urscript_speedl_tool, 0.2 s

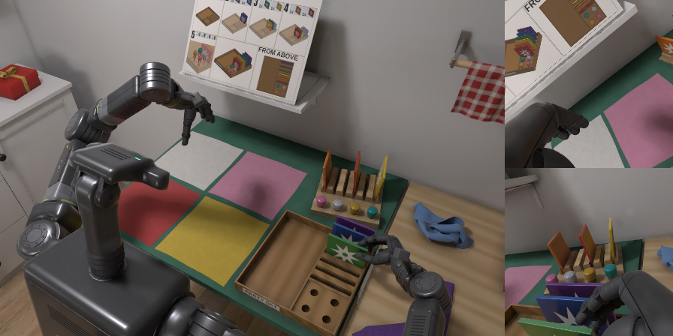R 263 851 617, -68 58 45, 50 -8 86, 12, tips 15 31 124, 24 61 125, 7 54 122, -10 43 57, -22 42 51. L -167 643 875, 0 100 0, -51 0 -86, 96, tips 15 12 123, 21 -106 124, 4 -106 125, -13 -107 122, -28 -104 102. Base. Camera 956, -2 67 74, 100 3 0

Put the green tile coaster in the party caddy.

speedl(in_tool([0.000, 0.000, 0.000, 0.00, 0.00, 0.00]), a=5) # right
rq_move(206) # right
set_thumb([0.000, 0.005, 0.004]) # right
set_index([0.000, 0.000, 0.000]) # right
set_middle([-0.004, 0.017, 0.007]) # right
set_ring([0.000, -0.010, 0.023]) # right
set_little([-0.004, 0.002, 0.008]) # right
speedl(in_tool([0.000, 0.000, 0.000, 0.00, 0.00, 0.00]), a=5) # left
rq_move(0) # left
set_thumb([0.000, 0.000, 0.000]) # left
set_index([0.000, 0.000, 0.000]) # left
set_middle([0.000, 0.000, 0.000]) # left
set_ring([0.000, 0.000, 0.000]) # left
set_little([0.000, 0.000, 0.000]) # left
set_base([0.000, 0.000, 0.00])
